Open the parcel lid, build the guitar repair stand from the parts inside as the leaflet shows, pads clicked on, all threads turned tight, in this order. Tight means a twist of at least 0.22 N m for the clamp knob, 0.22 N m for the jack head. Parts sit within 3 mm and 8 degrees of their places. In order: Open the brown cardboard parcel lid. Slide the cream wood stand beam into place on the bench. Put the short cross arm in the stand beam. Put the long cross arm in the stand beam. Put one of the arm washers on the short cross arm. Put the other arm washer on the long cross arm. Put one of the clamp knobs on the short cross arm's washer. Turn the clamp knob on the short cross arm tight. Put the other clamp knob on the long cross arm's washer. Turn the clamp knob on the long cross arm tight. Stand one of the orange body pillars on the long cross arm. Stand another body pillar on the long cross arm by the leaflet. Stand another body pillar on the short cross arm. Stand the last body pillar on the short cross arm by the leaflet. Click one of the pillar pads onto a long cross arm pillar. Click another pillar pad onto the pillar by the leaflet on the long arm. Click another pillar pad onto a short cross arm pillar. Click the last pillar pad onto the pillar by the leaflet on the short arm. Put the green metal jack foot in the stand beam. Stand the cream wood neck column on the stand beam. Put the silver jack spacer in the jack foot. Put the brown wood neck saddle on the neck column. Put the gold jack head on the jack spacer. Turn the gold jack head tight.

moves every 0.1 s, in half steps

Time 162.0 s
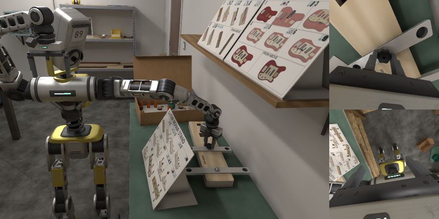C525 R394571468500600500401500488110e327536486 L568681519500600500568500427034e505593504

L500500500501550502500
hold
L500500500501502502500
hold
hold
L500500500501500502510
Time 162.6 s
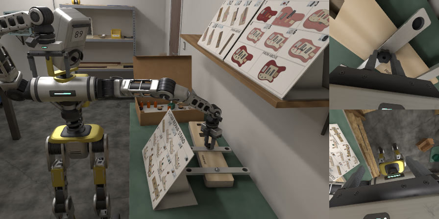C525 R394571468500600500401500488110e327536486 L568681519500600500558500418034e505593505

L500500500501500502509
hold
hold
L499500503500482500500
L500500500500442500500
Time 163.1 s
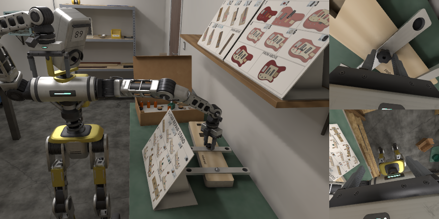C525 R394571468500600500401500488110e327536486 L568681519500600500562500421043e505593505

L500500500502408499500
L500500500502394499500
L500500500500392500500
L500500500500392500500
L500500500500392500500
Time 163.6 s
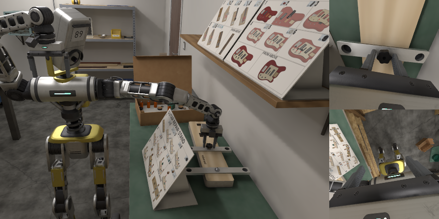C525 R394571468500600500401500488110e327536486 L568681519499600501600501504043e505597502

L500500500502392499500
L499500498502394499500
L499500498500394500500
L500500500499392498500
L501500502502392499500
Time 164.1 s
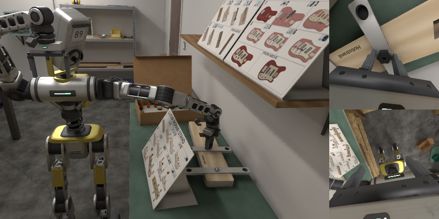C525 R394571468500600500401500488110e327536486 L568681519500600500551500586043e504600499

L500500500502392499500
L502500499500392500500
L500500500500392500500
L501500502502392499500
L500500500502392499500
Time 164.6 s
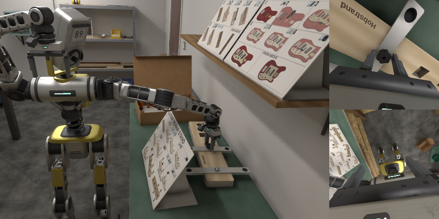C525 R394571468500600500401500488110e327536486 L568681519499600501454499589043e503603498

L500500500500392500500
L500500500500392500500
L500500500502392499500
L500500500502392499500
L500500500500394500500
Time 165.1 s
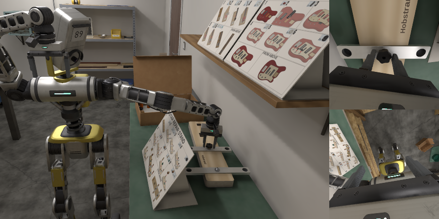C525 R394571468500600500401500488110e327536486 L568681519500600501400500508043e503605497

L500500500500394500500
L500500500500392500500
L500500500502408499500
L500500500500450500500
hold
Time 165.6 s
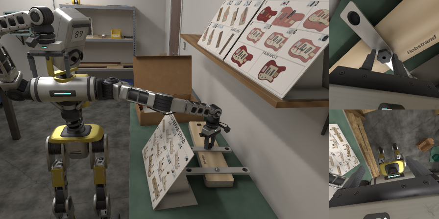C525 R394571468500600500401500488110e327536486 L568681519499600501426500433043e502606496

L500500500500498500500
L499500498500500500460
L500500500500500500460
L500500500500500500462
hold
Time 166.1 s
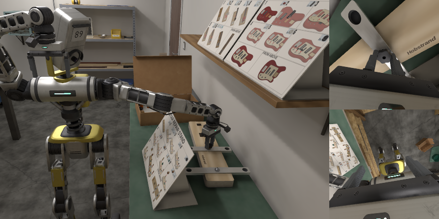C525 R394571468500600500401500488110e327536486 L568681519499600500427500432033e502606496

L500500500500506500500
L500500500500520500500
L500500500500532500500
L500500500500536500500
L500500500500536500500
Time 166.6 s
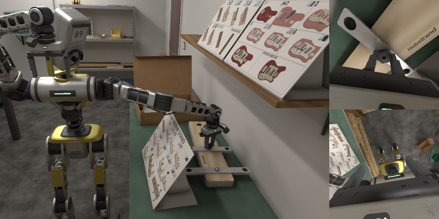C525 R394571468500600500401500488110e327536486 L568681519500600501415500448033e503606496

L500500500500536500500
L500500500500546500500
L500500500500574500500
L500500500498596501500
L500500500498606501500
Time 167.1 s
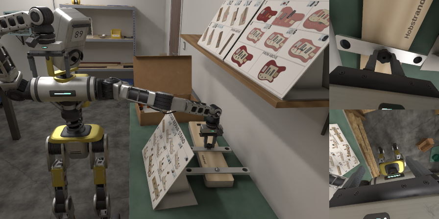C525 R394571468500600500401500488110e327536486 L568681519500600501400500504033e503605497

L497500499500608500500
L497500499500608500500
L497500499499608503500
L498500501499608503500
L498500501498608501500
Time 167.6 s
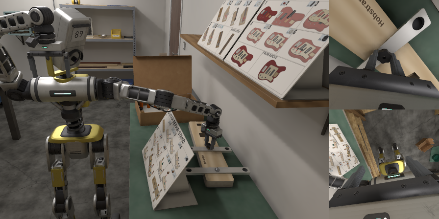C525 R394571468500600500401500488110e327536486 L568681519500600500450499587033e503603498

L498500501500608500500
L498500501500608500500
L498500501499608503500
L498500501499606503500
L498500501498606501500
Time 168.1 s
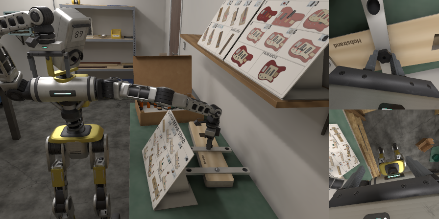C525 R394571468500600500401500488110e327536486 L568681519500600501546499589033e504600499

L498500501498608501500
L498500501498608501500
L498500501499608503500
L498500501501608502500
L498500501501608502500
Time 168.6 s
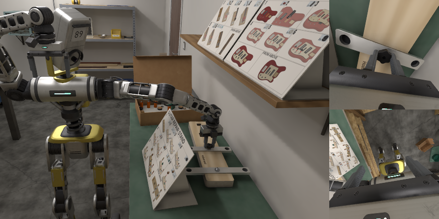C525 R394571468500600500401500488110e327536486 L568681519500600501600500508033e504597501

L498500501499608503500
L498500501499608503500e506484519
L498500501501608502500
L498500501501590502500
L498500501501550502500
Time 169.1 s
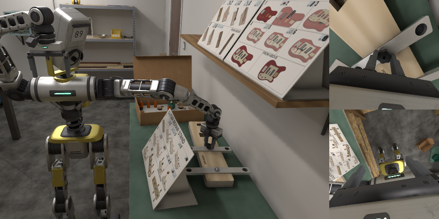C525 R394571468500600500401500488110e327536486 L568681519500600500564500423033e505593505

hold
hold
L498500501500500500510
hold
L500500500
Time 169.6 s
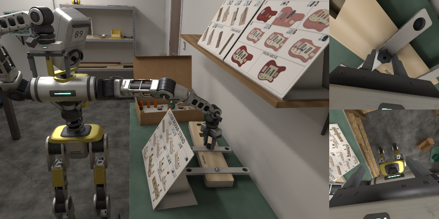C525 R394571468500600500401500488110e327536486 L568682519500600500558500419043e505593505

hold
L500500500501496502500
L500500500500464500500
L500500500500422500500
L502500499502398499500
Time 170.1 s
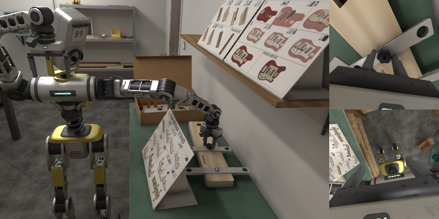C525 R394571468500600500401500488110e327536486 L568682519499600500579501439043e505594504

L502500499502394499500
L499500498500394500500
L500500500500392500500
L500500500502392499500
L500500500502392499500
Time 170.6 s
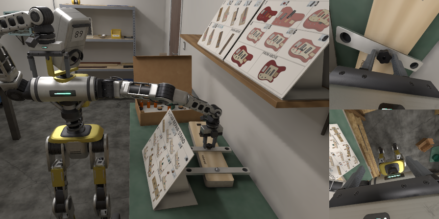C525 R394571468500600500401500488110e327536486 L568681519499600501594500533043e504598501

L500500500499392498500
L500500500499394498500
L500500500502394499500
L500500500500392500500
L500500500500392500500
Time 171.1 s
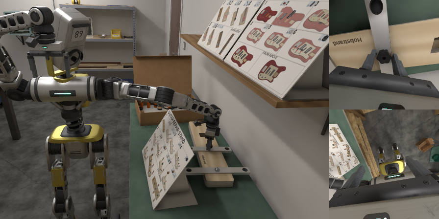C525 R394571468500600500401500488110e327536486 L568681519500600500522500597043e504600499

L500500500500392500500
L500500500502394499500
L500500500502394499500
L500500500500392500500
L500500500500392500500
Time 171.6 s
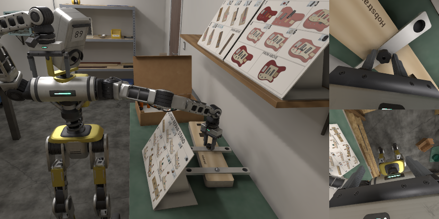C525 R394571467500600500401500488110e327536486 L568681519500600500430500571043e503603497

L500500500500392500500
L500500500500392500500
L500500500500392500500
L500500500502394499500
L500500500502394499500
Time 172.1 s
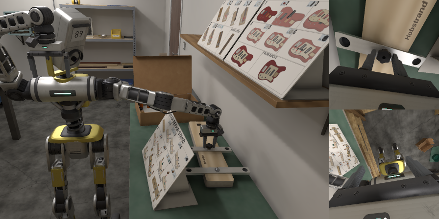C525 R394571468500600500401500488110e327536486 L568681519500600500402500479043e503605496

L500500500500396500500
L500500500500428500500
L500500500500470500500
hold
L500500500500500500460
